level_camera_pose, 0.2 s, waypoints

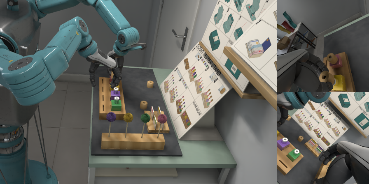R -59 502 861, 0 100 -1, 98 0 18, 50, tips 15 14 124, 24 79 125, 7 79 125. L -28 589 1108, 7 99 -9, 62 -12 -78, 24, tips 15 -26 124, 24 -64 126, 6 -66 125. Base. Camera 715, 7 52 85, 99 -13 0
R485626465500600499598500518050t500500500i500500500m500500500 L493647527507599491562488422024t500500500i500500500m500500500 B500500500

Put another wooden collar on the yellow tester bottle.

R485626465500600500598500518050 L493648527508599491562488422009t501487496i499508498m500506498
